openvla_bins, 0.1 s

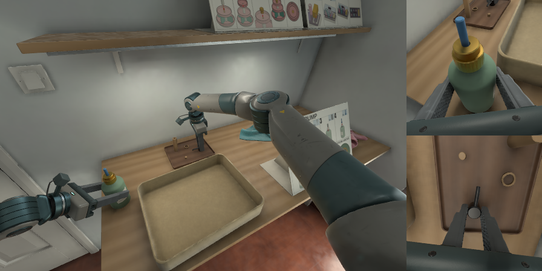R -13 60 863, 10 78 61, -34 -55 76, 25. L -318 199 609, 43 6 90, 85 31 -42, 71. Head -14 36. Camera 586, 0 -81 -59

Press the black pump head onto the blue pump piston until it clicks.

125 118 116 128 108 115 33 128 128 128 128 128 128 121 128 128
